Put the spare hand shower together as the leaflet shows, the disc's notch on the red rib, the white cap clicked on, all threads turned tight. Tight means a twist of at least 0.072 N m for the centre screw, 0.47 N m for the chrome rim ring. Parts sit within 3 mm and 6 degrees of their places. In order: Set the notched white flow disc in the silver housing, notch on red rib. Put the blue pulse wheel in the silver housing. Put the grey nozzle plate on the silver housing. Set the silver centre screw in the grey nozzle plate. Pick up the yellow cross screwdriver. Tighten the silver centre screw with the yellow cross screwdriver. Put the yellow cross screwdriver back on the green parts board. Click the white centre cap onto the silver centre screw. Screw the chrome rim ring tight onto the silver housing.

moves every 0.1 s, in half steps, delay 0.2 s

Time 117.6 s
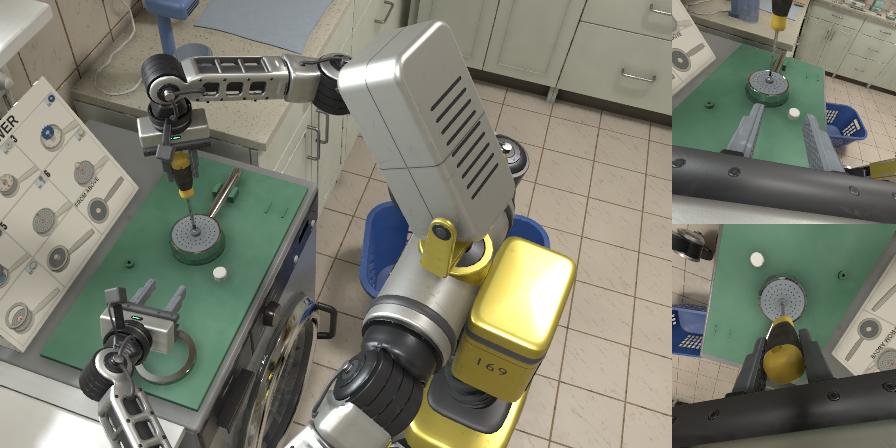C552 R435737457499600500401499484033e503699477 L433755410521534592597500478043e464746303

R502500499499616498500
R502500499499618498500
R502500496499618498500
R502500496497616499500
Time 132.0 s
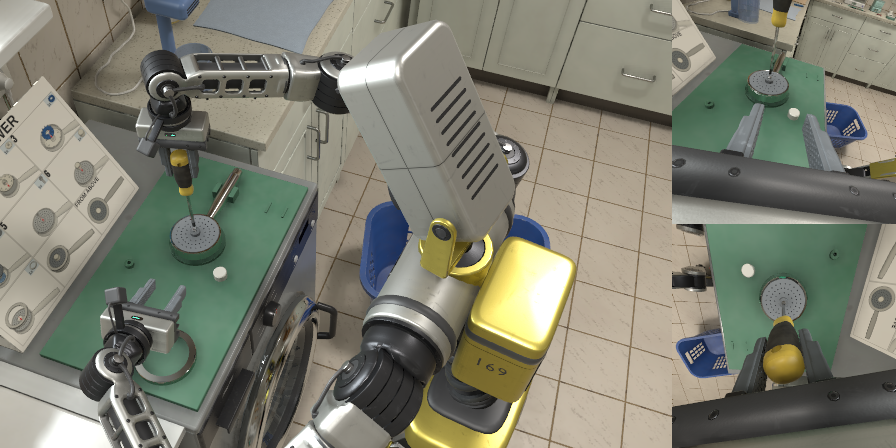C552 R435735458500600500400500494033e503698477 L433755410521534592597500478043e464746303

R500500500500432500500
hold
hold
R500500500500500500500
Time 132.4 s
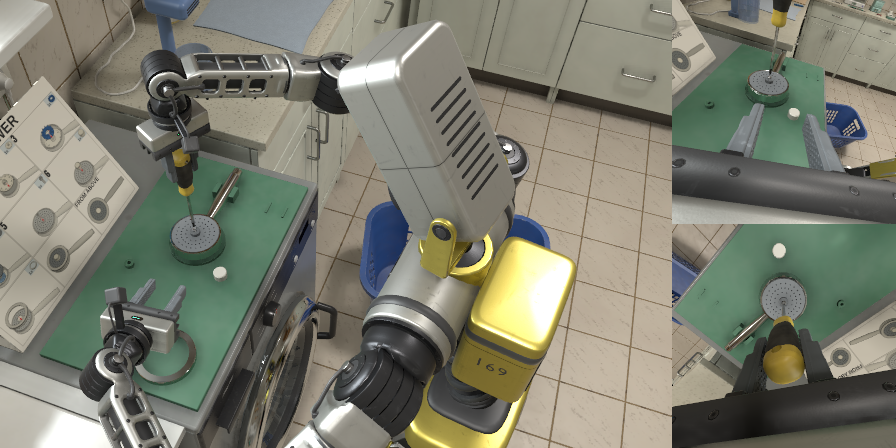C552 R435735458500600500429500430033e503698477 L433755410521534592597500478043e464746303

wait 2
R501508497
R501516497500508500500
R500514500500548500500
R501504502500594500500
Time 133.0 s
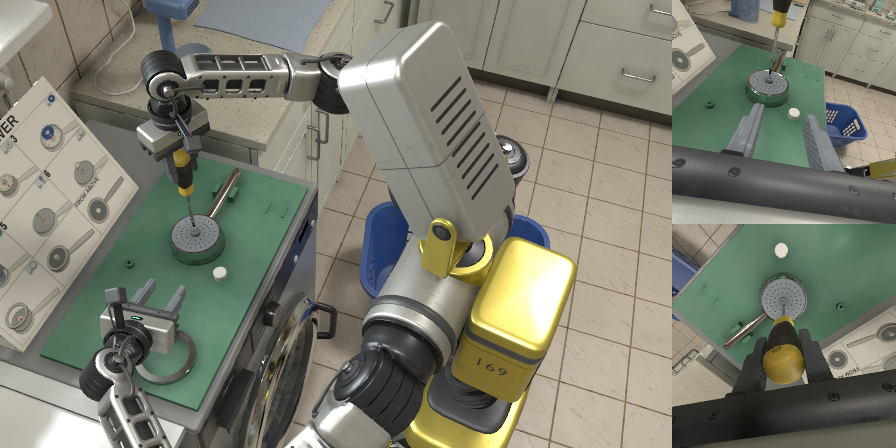C552 R435736457500600500430500429033e503698477 L433755410521534592597500478043e464746303

R501502502500614500500
R500502500500616500500
R500502500499618498500
R502502499499618498500
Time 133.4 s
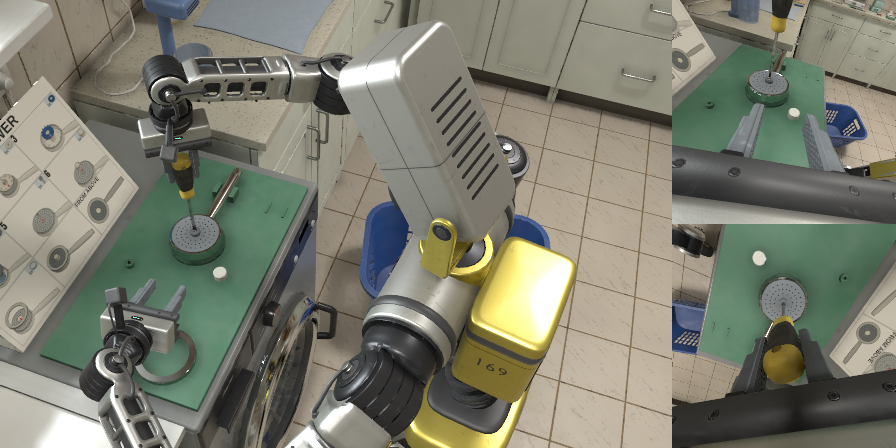C552 R435738457499600500402499479033e503699478 L433755410521534592597500478043e464746303

R502502499500618500500
R502502499499618498500
R502502499497618499500e499510503
R502502499499618498500
